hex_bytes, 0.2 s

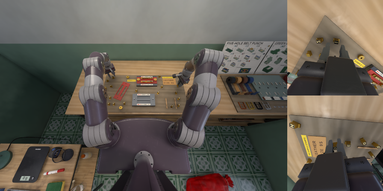R 326 721 492, 0 100 1, 26 1 -97, 15. L -305 724 601, -3 100 6, 88 0 47, 34. Base. Head 0 62. Camera 793, 0 88 47, 100 0 0

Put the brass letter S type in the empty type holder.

6F0838793809800589E77800800800800800800A20800800800800800
